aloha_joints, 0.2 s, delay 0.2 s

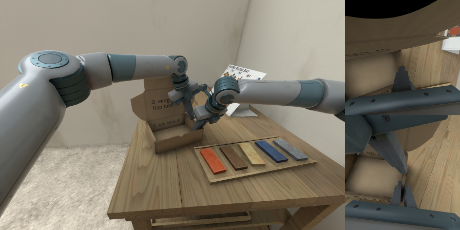R joints 114 49 -100 121 82 -73 59, 620 -202 44, 48 13 -87, 27 -96 0, 9. L joints 115 -1 -103 68 -60 67 -100, 660 -183 87, 11 -34 -94, 24 -90 35, 0. Torso joints 454. Base. Head -8 28. Camera 146 -15 389, 87 -12 -48, -14 -99 0
[2.010, -0.017, -1.794, 1.183, -1.040, 1.178, -1.744, 0.00, 1.982, 0.856, -1.747, 2.119, 1.426, -1.267, 1.035, 0.07, 0.454, 0.000, 0.000, 0.000, -0.141, 0.496]

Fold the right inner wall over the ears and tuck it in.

[1.982, -0.017, -1.809, 1.200, -1.065, 1.143, -1.733, 0.00, 1.969, 0.859, -1.751, 2.120, 1.411, -1.257, 1.036, 0.06, 0.454, 0.000, 0.000, 0.000, -0.141, 0.496]
